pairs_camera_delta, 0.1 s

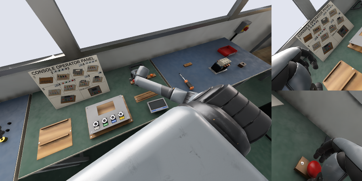R -8 -96 872, 1 53 85, -38 -79 49, 52, tips 17 13 123, 27 81 125, 6 81 125, -13 40 67. L -530 205 373, 0 54 84, 14 83 -53, 19, tips 18 -21 108, 26 -70 109, 6 -44 75, -13 -40 67. Base. Head -33 57. Camera 715, 0 -54 -84

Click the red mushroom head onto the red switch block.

R: position x=+0 y=+0 z=+0 grip=-7 thumb thumb_x=+0 thumb_y=+4 thumb_z=+0 index index_x=+0 index_y=-4 index_z=+0 middle middle_x=+0 middle_y=-4 middle_z=+0 ring ring_x=+0 ring_y=+0 ring_z=+0 | L: position x=+0 y=+0 z=+0 grip=+1 thumb thumb_x=+1 thumb_y=+0 thumb_z=+0 index index_x=+0 index_y=+0 index_z=+0 middle middle_x=+0 middle_y=+0 middle_z=+0 ring ring_x=+0 ring_y=+0 ring_z=+0 | base forward=+0 left=+0 turn_left=+0.0 | head pan=+0.1 tilt=+0.0
